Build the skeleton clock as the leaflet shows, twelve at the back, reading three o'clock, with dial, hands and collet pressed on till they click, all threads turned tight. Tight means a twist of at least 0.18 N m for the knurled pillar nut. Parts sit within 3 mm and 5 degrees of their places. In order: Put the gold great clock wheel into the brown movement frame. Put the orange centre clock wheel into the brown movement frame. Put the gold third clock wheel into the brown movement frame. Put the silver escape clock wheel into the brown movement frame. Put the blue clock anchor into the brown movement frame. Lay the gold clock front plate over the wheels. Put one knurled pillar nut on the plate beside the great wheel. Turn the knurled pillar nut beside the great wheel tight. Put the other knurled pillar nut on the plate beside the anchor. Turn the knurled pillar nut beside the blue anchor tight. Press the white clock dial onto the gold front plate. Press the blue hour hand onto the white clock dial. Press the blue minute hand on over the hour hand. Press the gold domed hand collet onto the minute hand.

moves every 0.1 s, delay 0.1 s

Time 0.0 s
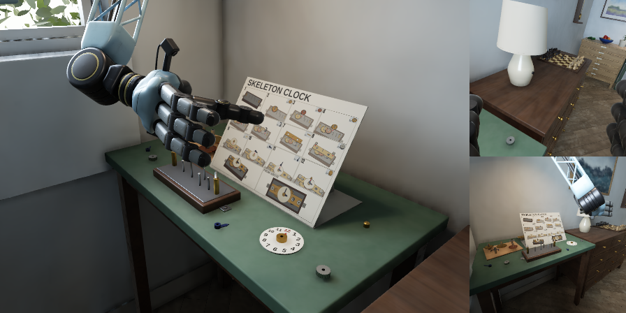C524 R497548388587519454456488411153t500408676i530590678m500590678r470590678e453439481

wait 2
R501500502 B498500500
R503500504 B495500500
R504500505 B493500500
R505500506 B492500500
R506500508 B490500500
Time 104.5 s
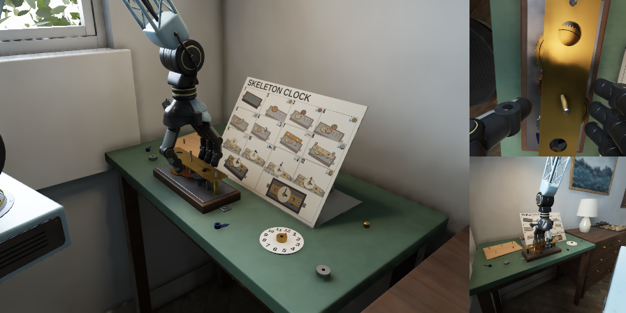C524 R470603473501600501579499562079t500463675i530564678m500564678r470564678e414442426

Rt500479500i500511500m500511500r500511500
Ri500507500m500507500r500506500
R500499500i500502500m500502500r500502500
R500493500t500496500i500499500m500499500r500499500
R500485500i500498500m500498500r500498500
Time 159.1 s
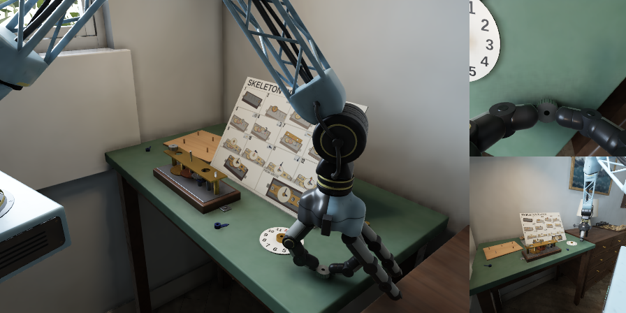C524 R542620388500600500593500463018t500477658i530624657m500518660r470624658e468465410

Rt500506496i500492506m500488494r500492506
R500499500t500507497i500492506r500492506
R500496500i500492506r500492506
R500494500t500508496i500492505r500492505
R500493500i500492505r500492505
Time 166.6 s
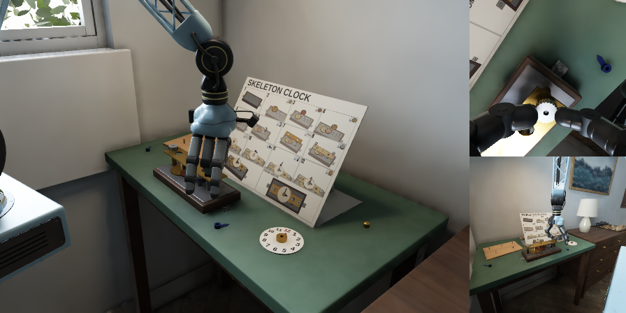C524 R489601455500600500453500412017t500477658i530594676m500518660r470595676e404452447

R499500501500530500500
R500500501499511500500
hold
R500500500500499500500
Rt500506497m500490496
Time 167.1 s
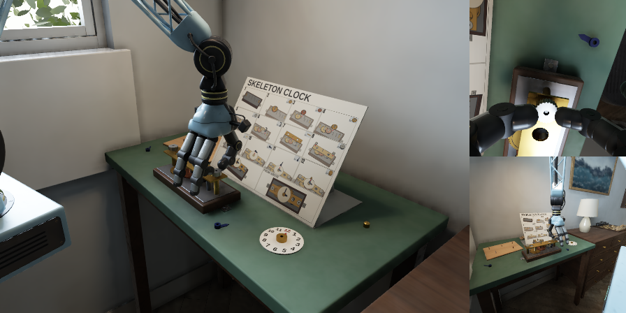C524 R488601455500600500431500428017t500477658i530594676m500518660r470595676e402455451

R500500500500497500500t500502499m500496499
R500500501500493500500t500499500m500501500
R500500501500478500500e506495492
R500501500500461500500m500501500
R501501499500452500500t500498500m500501500
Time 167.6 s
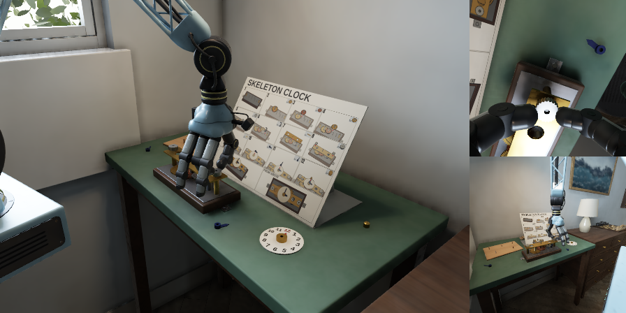C524 R488601455500600500458500409019t500477658i530594676m500519660r470595676e404452447

R501500499500451500500t500496500m500503500
R501500500500451500500t500495500i500509496m500506500r500509496
R500500500501452501500t500497500i500517491r500517491
R501500500501452501500i500517490r500517490
R501499500500451500500i500516489r500516489
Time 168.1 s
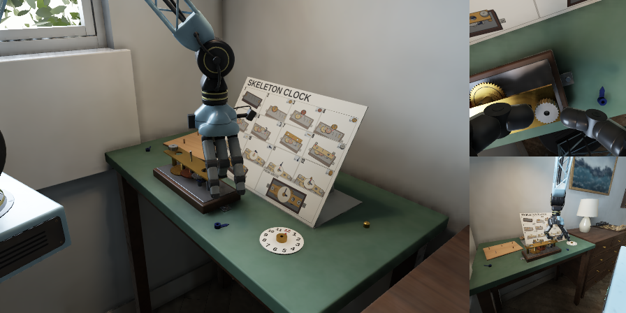C524 R489601455500600500547500412029t500473658i530609669m500525660r470609669e413447435

R500499501500451500500i500514490r500514490
R500500500500452500500i500510492r500511492
R500500500501452500500i500506495
R500500500501452500500r500502498
R500500500500452501500
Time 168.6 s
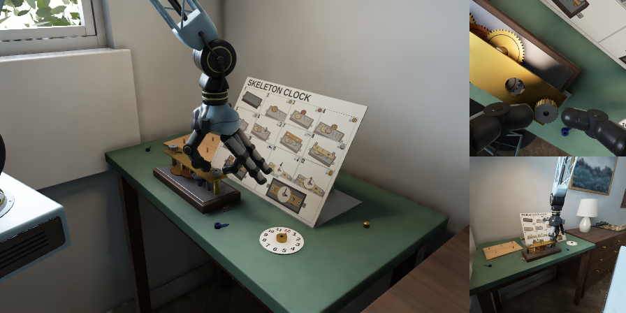C524 R489601456501600500599499484030t500472658i530621660m500525660r470624658e419444426

R500500500500451501500i500505496
R500499500500451500500
R500499500500452500500i500503497
R500500501500452500500e508499489
R500500500500452501500
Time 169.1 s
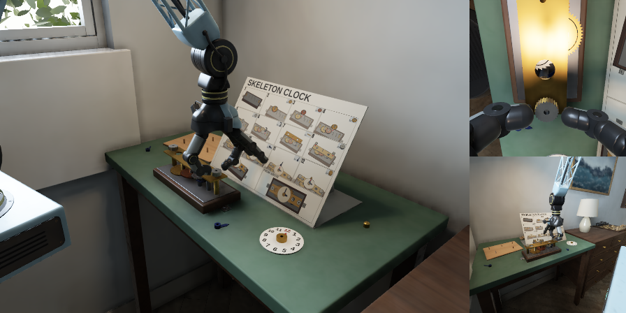C524 R489601456501600500572500569030t500472658i530625657m500525660r470624657e425442419

R499500499500452501500
R500500500501456500500
R500500500501474500500
R500499500500492500500
hold
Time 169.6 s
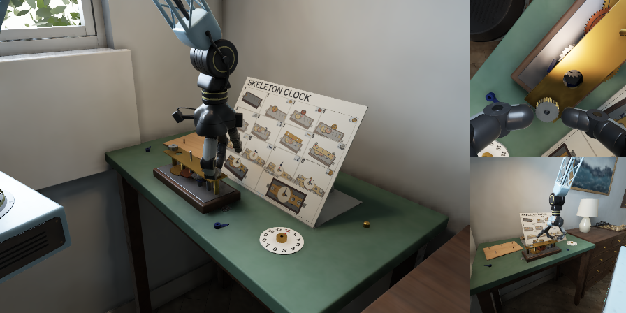C524 R489601456500600500520500598030t500472658i530625657m500525660r470624657e428442414

R500500500
Rt500502500m500498500
Rt500505500m500495500
Rt500505500m500495500
Rt500504500m500495500
Rt500503500m500495500
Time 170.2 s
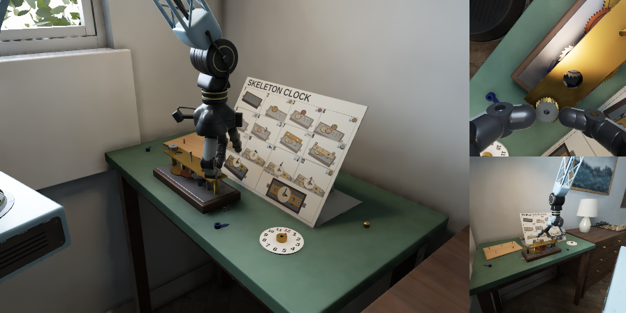C524 R489601456500600500521500598021t500476658i530625657m500521660r470624657e428442414

Rt500503500m500495500
Rt500499499m500499499
Rt500502498i500497503m500495497r500498502
R500501500500504500500i500493506r500494505
R500500499500522501500t500503499m500494498r500493506
R500500499500540501500i500495504r500494505
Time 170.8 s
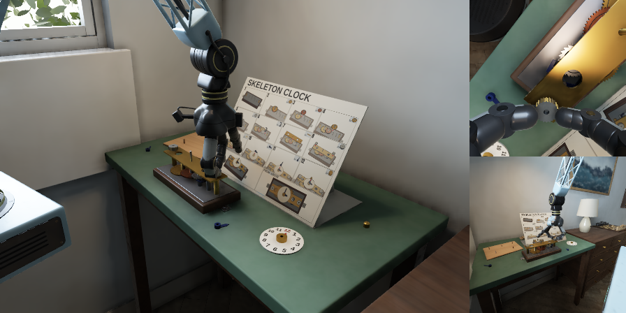C524 R489601456500600500527500596018t500477658i530621661m500518660r470621660e427442415

R500501499500548500500t500504498i500494505m500493497r500493505
R500501499500549500500i500493505m500492497r500494504
R499501499500548500500t500505497m500491496r500494504
R499501499500547500500i500496503m500490496r500493505e487502516
R499501499499547500500t500506497i500494504r500492505
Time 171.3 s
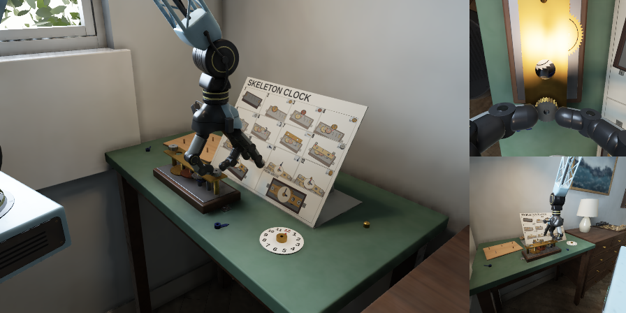C524 R489601456500600501592500540018t500477658i530612667m500518660r470611667e422443422

R499501499499548500500i500494504m500489495r500493504
R499501499499549500500
R499501499500549500500t500507496i500496502m500487494r500494503
R499501500500549499500i500496502r500493503
R499501500499549499500i500495502r500493503
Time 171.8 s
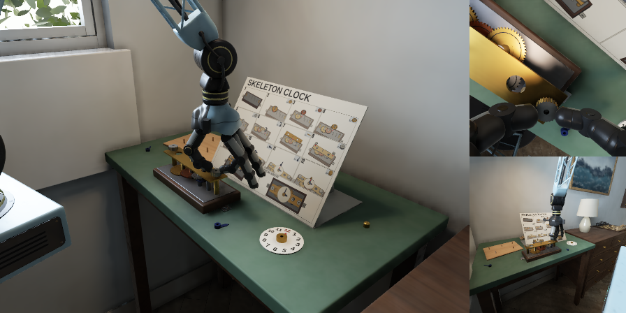C524 R489601455500600501587501452018t500477658i530604672m500518660r470601673e416445430

R499501500499549500500i500495503r500495502
R499501500500549500500i500494503
R499501500500549500500
R499501501499549500500
R499501501499550500500
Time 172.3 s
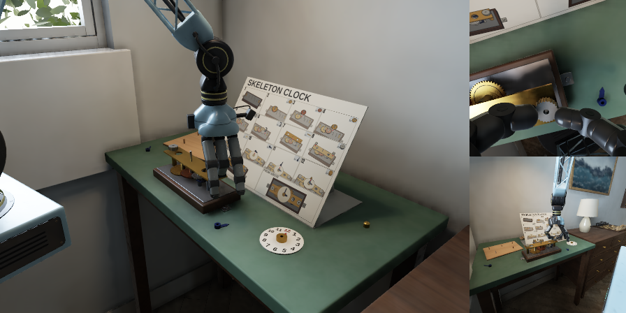C524 R488601455500600501513500401018t500477658i530597676m500518660r470595676e409448440

R499501501500550500500i500498501m500488494r500499501
R499501501500549500500e483515526
R500500501499544500500
R500500501499526500500
R500500501500509500500
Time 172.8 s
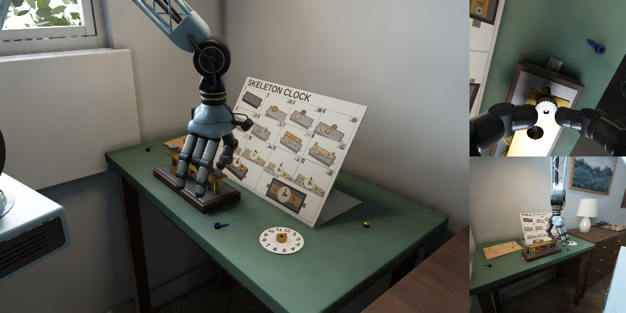C524 R488601455500600500433500426018t500477658i530595676m500518660r470594676e401455451

hold
hold
R500500500500496500500t500505498m500491496
R500500500500491500500t500502499m500497499
R500501500500476500500t500499500m500501500
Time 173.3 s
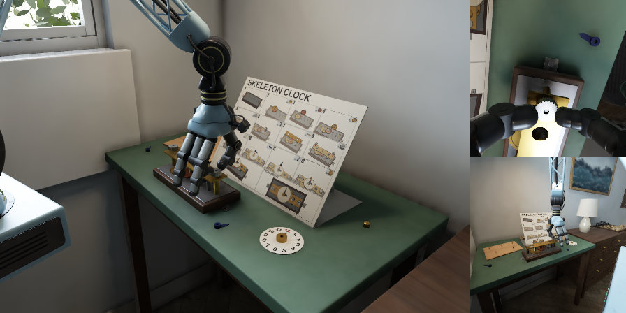C524 R488601455500600500433500426018t500477658i530595676m500518660r470594676e402454450

R501501500500460500500
R501501500500452500500t500498500m500501500
R501500500500451500500m500501500
R501500500500451500500t500496500m500503500
R501500500501451500500t500496500i500511494m500507500r500511494
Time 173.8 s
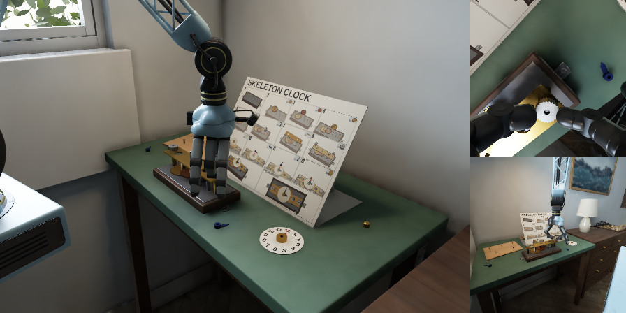C524 R488601455500600500504500400021t500476658i530595677m500520660r470594676e409448439

R501500500501451500500t500497500i500517491m500507500r500517491
R501500499500451500500t500499500i500520487m500503500r500517490
R500499500500452500500i500514490r500516489
R500500500500452501500i500511491m500499500r500514490
R500500500500452501500i500509493r500510492
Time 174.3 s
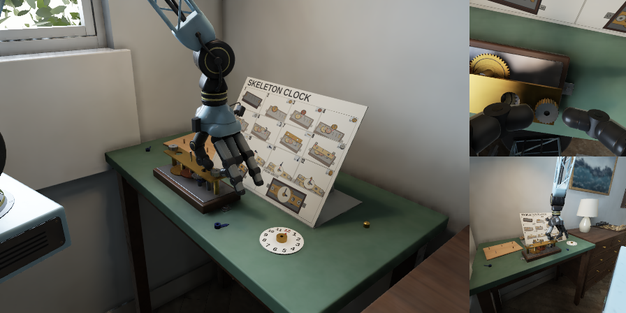C524 R489601455501600500582500443030t500473657i530617663m500526660r470616664e417445429

R500500500500452500500i500506495r500506495
R500500500501451500500i500503497
R500499500501451501500
R500499500500452501500i500501499
R499500501500452500500
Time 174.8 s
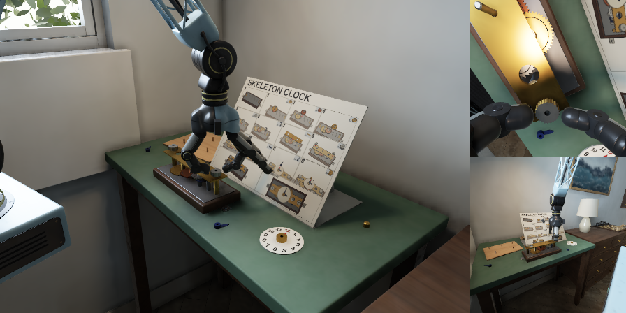C524 R489601456500600500595500532030t500473658i530624657m500525660r470624657e423443421

R499500501500452500500
R500500500500452500500
R500500500500452501500
R500500499500457501500
R501500500501476500500
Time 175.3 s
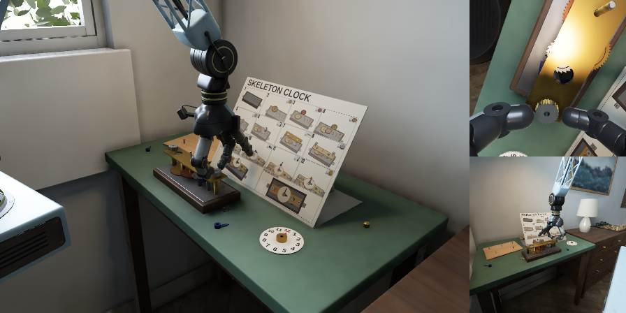C524 R488601456500600500534501594030t500473658i530625657m500525660r470624657e428442415

R500500500501493500500
hold
hold
Rt500502500m500498500
Rt500505500m500495500
Rm500495500
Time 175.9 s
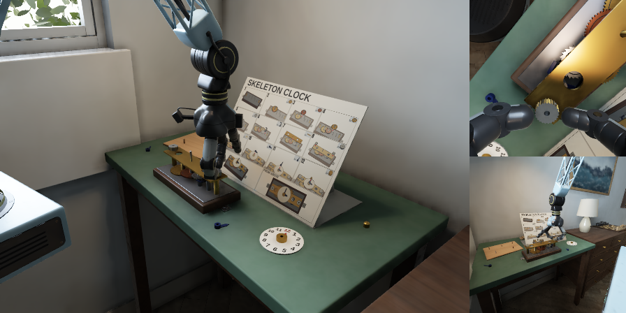C524 R488601456500600500521500598028t500473658i530625657m500524660r470624657e429442414

Rt500504500m500495500
Rt500503500m500495500
Rt500498500m500495500
Rt500500499i500499501m500497498r500499501
Rt500501498i500495504m500496497r500495504
R500500499500506500500t500503499i500494505m500494497r500493506
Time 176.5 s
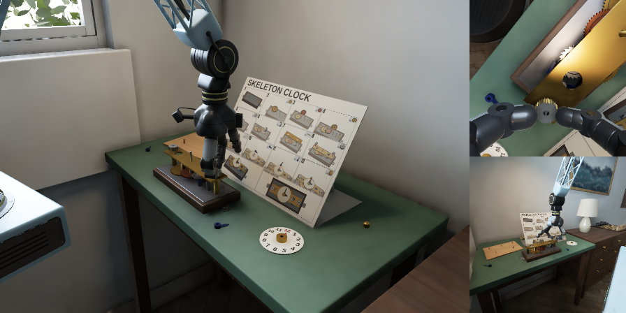C524 R488601456500600500521500598019t500477657i530623658m500519660r470623658e429442414

R500500499499524500500i500494505m500495498r500493506e493500510
R500500499499540500500i500495504r500493505
R500500500500546499500i500495504r500496503
R500500499500548499500t500503499i500494504m500494498r500496502
R500500499500548500500t500504498i500494505m500493497r500495503
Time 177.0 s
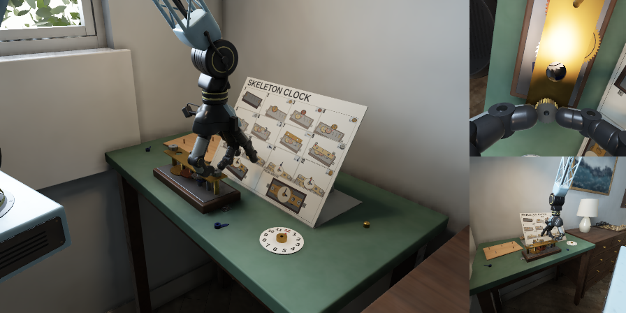C524 R489601456500600500578500563018t500477658i530614665m500519660r470614666e424442419

R500501499500549500500i500493504m500492497r500494504
R500501499500549500500t500505498i500493504m500491497r500494504
R499501500499549500500i500495503m500490496r500494504
R499501500499549500500t500506497i500495503r500494503
R499501500500550500500i500494503m500489495r500494503e487505518
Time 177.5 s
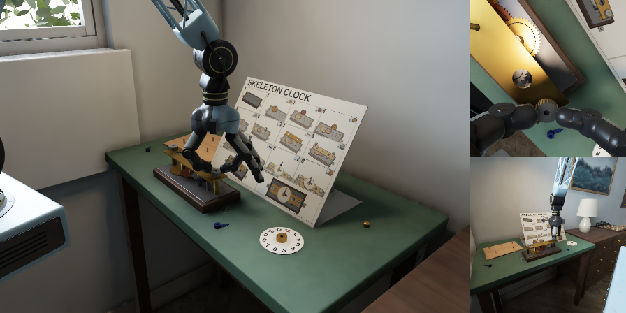C524 R489601456500600500597500476018t500477658i530605671m500519660r470605671e419444427

R499501500500550500500t500507497i500494503m500488495r500494503
R499501500499549500500i500494503m500488494r500495503
R499501500499549500500i500495503r500495503
R499501500500549500500
R499501500500549500500
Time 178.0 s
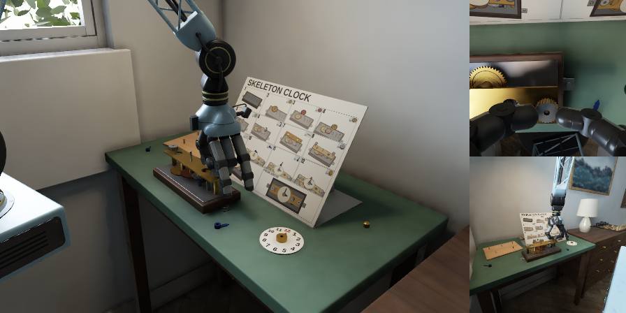C524 R489601455500600500538501408018t500478658i530597675m500519660r470597675e412447436

R499501500499549500500t500507496i500498501r500498501
R499501501499549500500
R499501501499549500500
R500501501499549500500e482515526
R500501501500543500500
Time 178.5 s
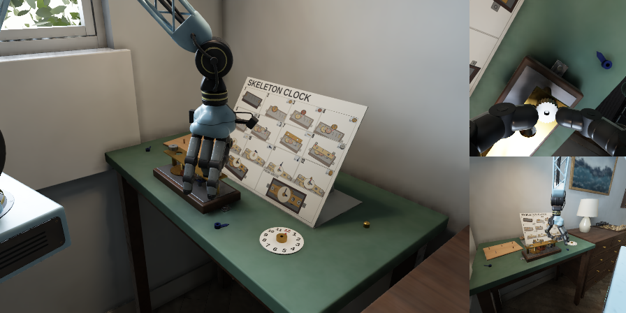C524 R488601455500600500449500414018t500478658i530596676m500519660r470595676e404453447

R500501501500525500500
hold
hold
R500500500500496500500t500506497i500499500m500489495
R500500500500491500500t500503499m500495498
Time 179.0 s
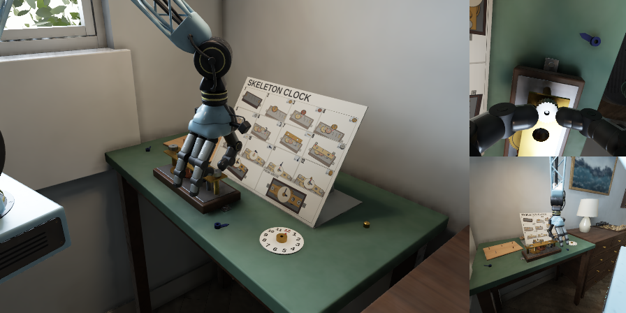C524 R488601455500600500432500427018t500478658i530595676m500519660r470595676e402455450

R500501500500476500500t500499500i500501500m500500501
R500501500500460500500i500501500m500501500
R501500500500452500500
R501500500500450500500t500498500m500502500
R501500500501450500500t500497500m500502500
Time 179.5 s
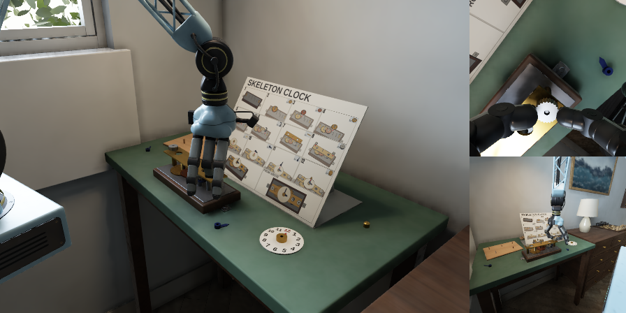C524 R489601455500600500495500400020t500477658i530596676m500520660r470595676e408450441

R500500500501451500500t500496500m500505500
R500499500500452500500
R500499500500452500500i500511494r500511494
R501500500501451500500i500517490r500517491
R500500500501451500500i500517490r500522486
